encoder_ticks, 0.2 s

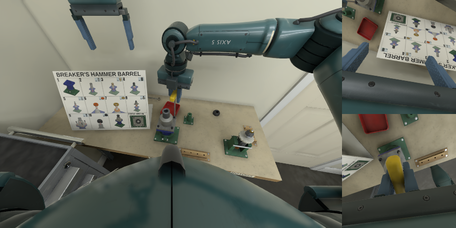R joints 103 16 -99 91 -78 86 93, 450 -15 232, 1 -2 -100, -33 -94 1, 17. L joints 130 30 -113 77 -57 97 -138, 499 184 407, 0 0 -100, 0 100 0, 110. Torso joints 401. Base. Head 0 50. Camera 106 0 545, 64 0 -77, 0 -100 0
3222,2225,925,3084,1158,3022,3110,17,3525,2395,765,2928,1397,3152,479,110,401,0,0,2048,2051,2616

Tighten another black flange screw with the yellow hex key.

3204,2227,947,3084,1143,3036,2794,0,3525,2395,765,2928,1397,3152,479,110,401,0,0,2048,2050,2615
